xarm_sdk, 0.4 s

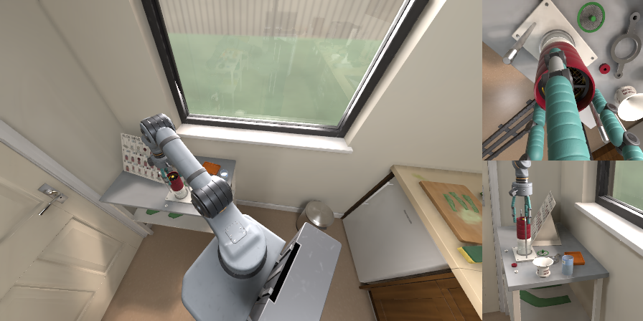R 652 -105 208, 0 1 -100, 47 -88 -1, 74. Base. Camera -13 106 991, 40 -53 -75, -80 -60 0
arm.set_servo_cartesian([651.9, -105.3, 208.3, -179.6, -0.1, 28.2])
arm.set_gripper_position(491)
base.move(0.0, 0.0, 0.0)

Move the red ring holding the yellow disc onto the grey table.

arm.set_servo_cartesian([643.4, -93.0, 260.7, -179.6, -0.1, 28.2])
arm.set_gripper_position(461)
